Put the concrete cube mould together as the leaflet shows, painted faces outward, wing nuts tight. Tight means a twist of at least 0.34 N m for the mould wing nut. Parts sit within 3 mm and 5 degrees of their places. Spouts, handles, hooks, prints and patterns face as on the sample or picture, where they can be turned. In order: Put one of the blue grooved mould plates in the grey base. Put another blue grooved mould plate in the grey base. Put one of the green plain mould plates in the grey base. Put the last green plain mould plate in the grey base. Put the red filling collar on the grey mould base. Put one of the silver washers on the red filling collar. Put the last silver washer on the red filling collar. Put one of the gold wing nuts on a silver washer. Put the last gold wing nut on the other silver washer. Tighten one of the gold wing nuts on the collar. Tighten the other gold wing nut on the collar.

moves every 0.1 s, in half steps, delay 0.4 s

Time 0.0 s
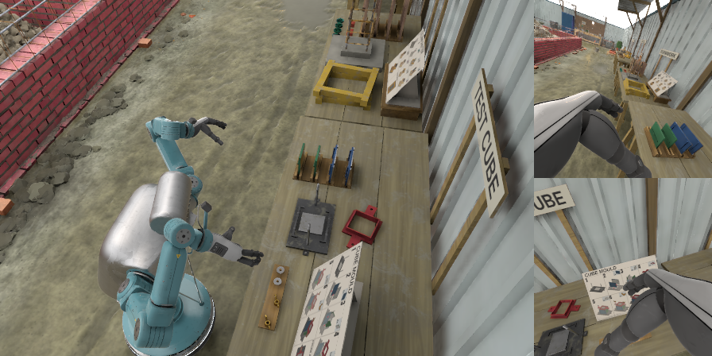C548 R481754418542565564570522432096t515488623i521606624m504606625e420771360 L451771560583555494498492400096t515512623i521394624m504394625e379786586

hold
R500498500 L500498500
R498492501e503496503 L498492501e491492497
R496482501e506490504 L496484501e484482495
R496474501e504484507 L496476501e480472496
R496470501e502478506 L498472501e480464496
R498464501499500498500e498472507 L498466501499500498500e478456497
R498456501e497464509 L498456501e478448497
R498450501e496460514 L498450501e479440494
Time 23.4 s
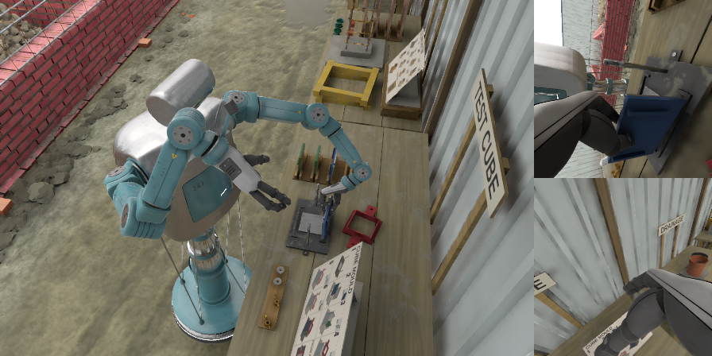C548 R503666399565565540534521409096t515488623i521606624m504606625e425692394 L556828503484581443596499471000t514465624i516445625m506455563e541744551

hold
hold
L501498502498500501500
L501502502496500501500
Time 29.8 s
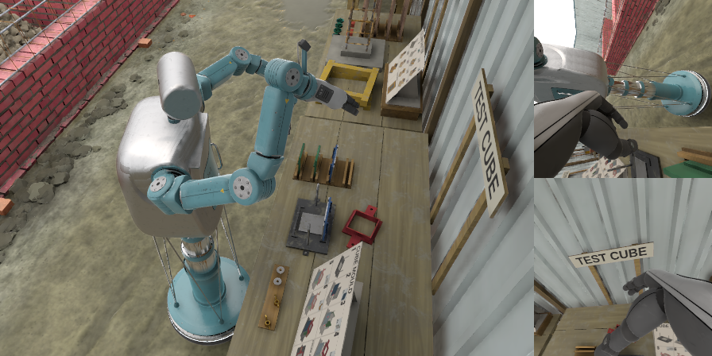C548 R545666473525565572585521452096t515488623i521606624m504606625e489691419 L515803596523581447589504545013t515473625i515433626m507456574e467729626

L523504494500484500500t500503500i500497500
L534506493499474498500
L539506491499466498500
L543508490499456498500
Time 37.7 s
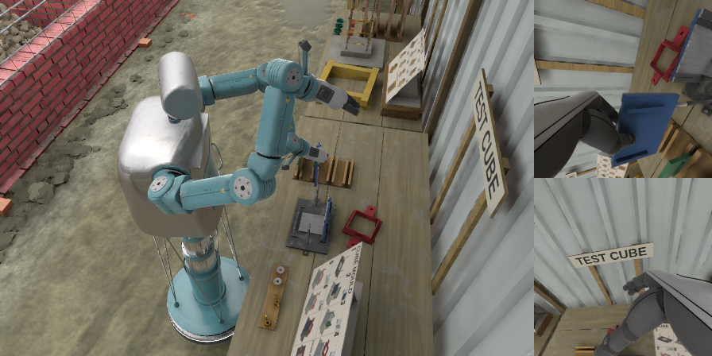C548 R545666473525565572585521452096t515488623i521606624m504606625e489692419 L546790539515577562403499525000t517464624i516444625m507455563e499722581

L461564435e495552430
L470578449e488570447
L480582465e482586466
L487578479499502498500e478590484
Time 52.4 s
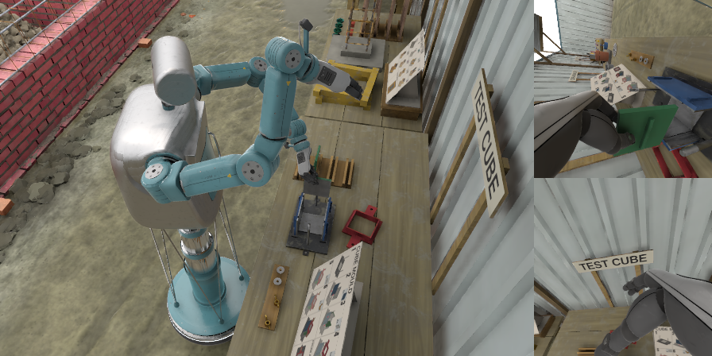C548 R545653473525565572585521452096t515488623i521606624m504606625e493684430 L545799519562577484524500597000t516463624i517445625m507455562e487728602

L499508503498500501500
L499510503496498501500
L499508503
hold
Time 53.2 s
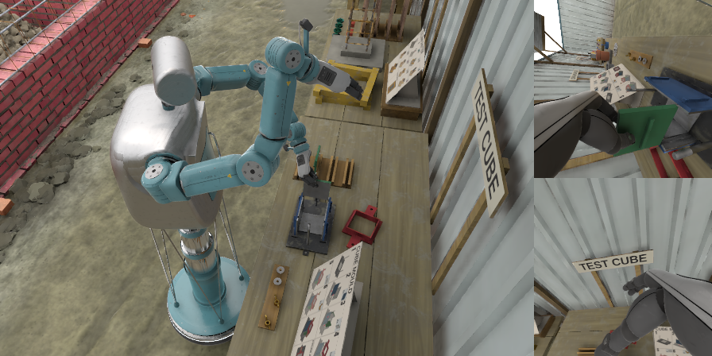C548 R545653473525565572585521452096t515488623i521606624m504606625e493684430 L545803520562577484524502597000t516463624i517445625m507455562e486731602

L500502500496500499500
L500506500496500501500
L500506500
L497504499
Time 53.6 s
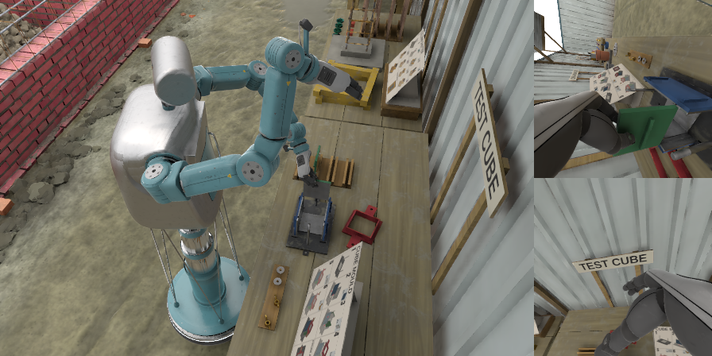C548 R545653473525565572585521452096t515488623i521606624m504606625e493684430 L545803520562577484524502597000t516463624i517445625m507455562e486731602

L498504501
hold
L500498500
hold
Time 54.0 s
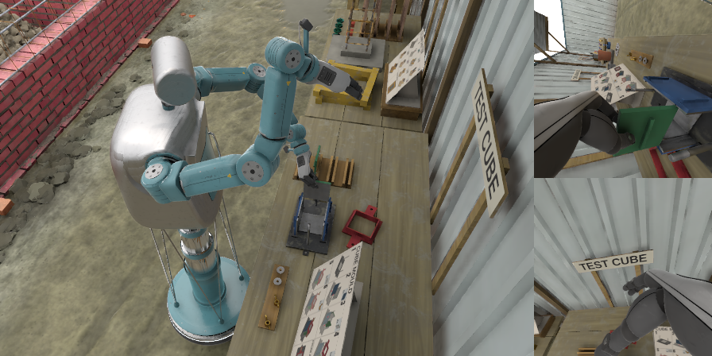C548 R545653473525565572585521452096t515488623i521606624m504606625e493684430 L545805520562577482524504597000t516463624i517445625m507455562e485735602

hold
hold
L498508501
L498522501
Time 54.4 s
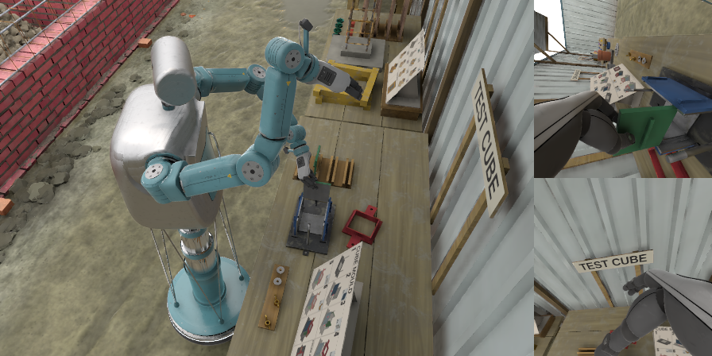C548 R545653473525565572585521452096t515488623i521606624m504606625e493684430 L545806520562577482524504597000t516463624i517445625m507455562e484736602

L498534501
L500538500
L500542500
L498544501
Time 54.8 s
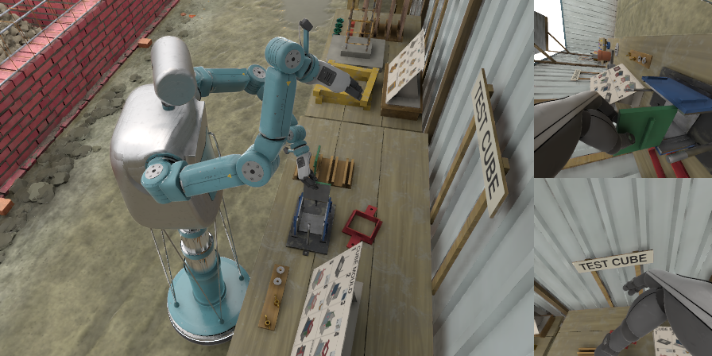C548 R545653473525565572585521452096t515488623i521606624m504606625e493684430 L545806520562576482524504597000t516463624i517445625m507455562e484737602

L499544503
L500542500
L500540500
L498538501e489530480
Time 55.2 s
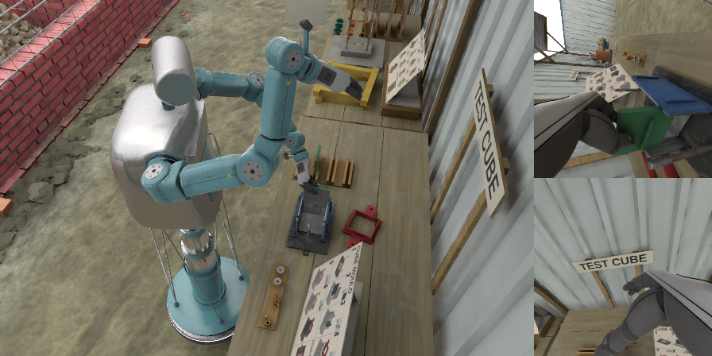C548 R545653473525565572585521452096t515488623i521606624m504606625e493684430 L545815520562577482524504597000t516463624i517445625m507455562e482745600

L498528501e493522485
L500516500e496514489
L500512500e497510492
L500508500e498506494
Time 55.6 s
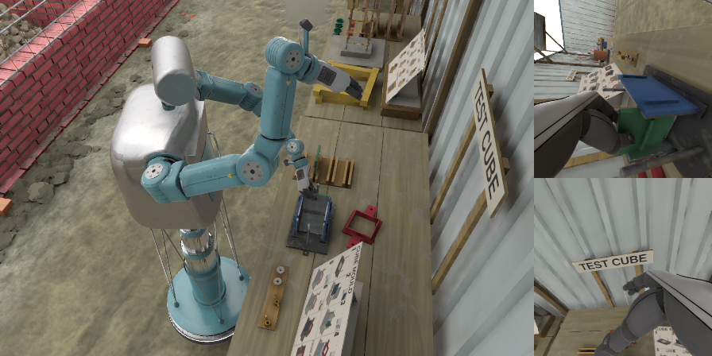C548 R545653473525565572585521452096t515488623i521606624m504606625e493684430 L545825520561577482524504597000t516463624i517445625m507455562e478754596

Le501504497
L500498500
hold
hold
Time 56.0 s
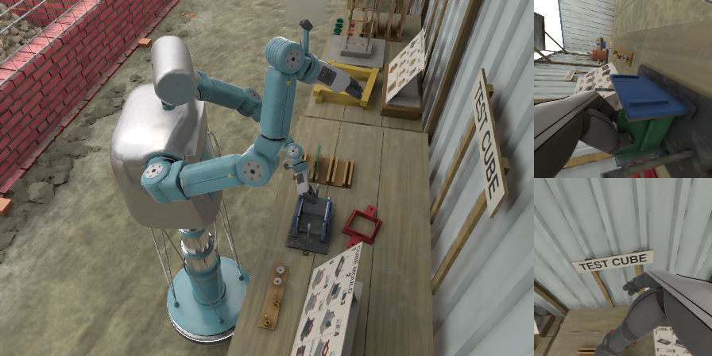C548 R545653473525565572585521452096t515488623i521606624m504606625e493684430 L545830520562577482524504597000t516463624i517445625m507455562e477758593

hold
L500500500t501488496i501512496
Lt501500500i500501500
Lt500501500i500499500
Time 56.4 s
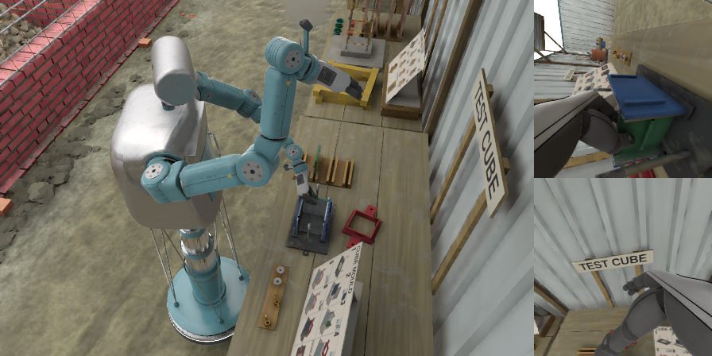C548 R545653473525565572585521452096t515488623i521606624m504606625e493684430 L545831520562577482524504597000t516463624i517445625m507455562e477759592

Lt500501500i501499500
Lt500501499i500498499
Lt500502500i500498500
Lt499509500i499491500m500501504
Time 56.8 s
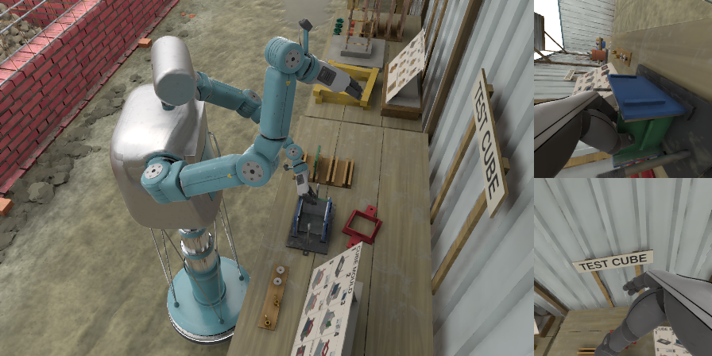C548 R545653473525565572585521452096t515488623i521606624m504606625e493684430 L545831520562577482524504597000t516464624i516444626m507455562e477759592

Lt499507500
Li499494500m500501508
Lm500500505
Lm500500503
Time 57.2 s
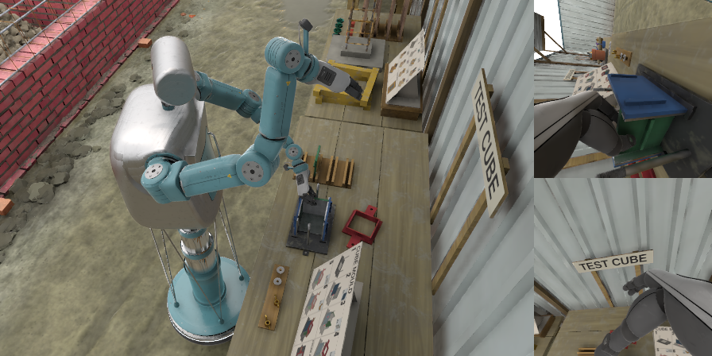C548 R545653473525565572585521452096t515488623i521606624m504606625e493684430 L545831520562576482524504597003t516466624i517441625m507455562e477759592

Lm500500502
L500492500m500500502
L500480500
L500468500m500500502
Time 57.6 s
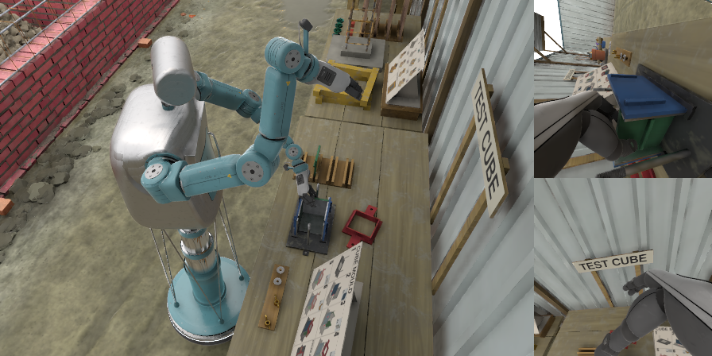C548 R545653473525565572585521452096t515488623i521606624m504606625e493684430 L545831520562577482524504597013t515473624i516433626m507456570e477759592

L498464501m500500502
L500458500
L501454502m500500502e520454521
L499444504
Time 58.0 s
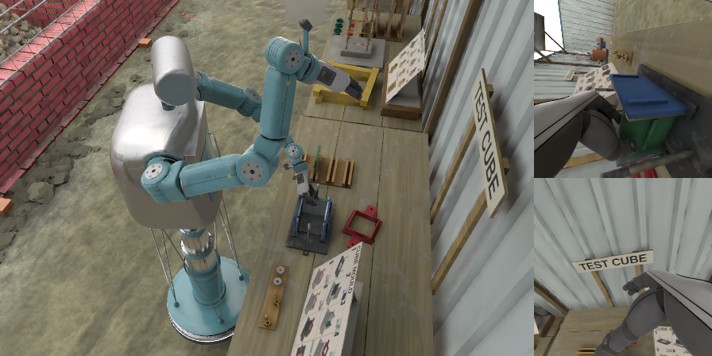C548 R545653473525565572585521452096t515488623i521606624m504606625e493684430 L545829520562576482524504597013t515473624i516433626m507456572e477757593

L500430513
L501428523
L504438537
L505458539
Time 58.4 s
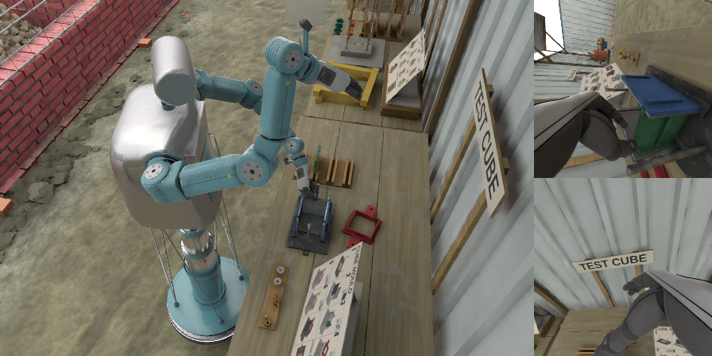C548 R545653473525565572585521452096t515488623i521606624m504606625e493684430 L545820520562576482524504597013t515473624i516433626m507457574e480749598

L505474532
L503490520
L501496510
hold
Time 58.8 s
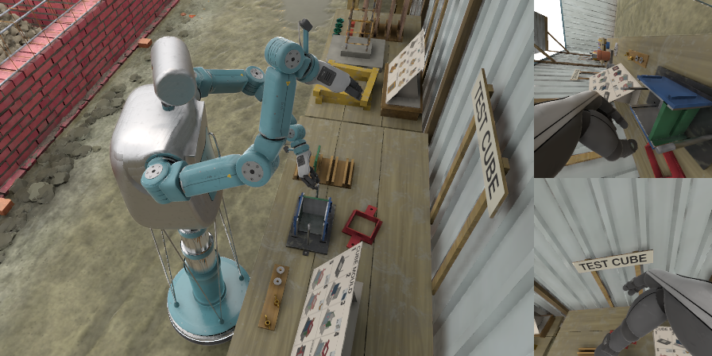C548 R545653473525565572585521452096t515488623i521606624m504606625e493684430 L545806525562576482523504597013t515473624i516433626m507457575e481738605

hold
hold
B500500497
B501499490
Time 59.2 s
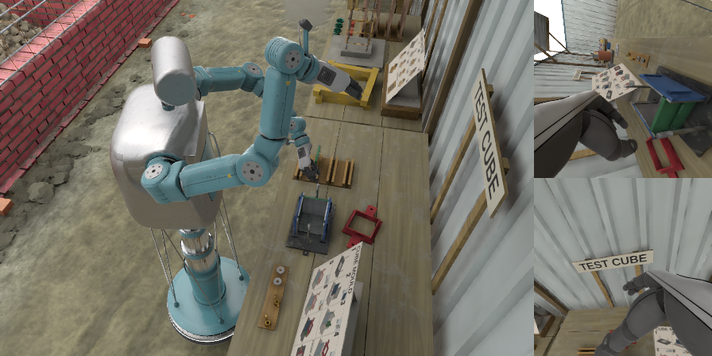C548 R545653473525565572585521452096t515488623i521606624m504606625e493684430 L546803530562577482524504597013t515473624i516433626m507457575e479737609

B502497479
B502496468
B502495459
B503494450
B504493442
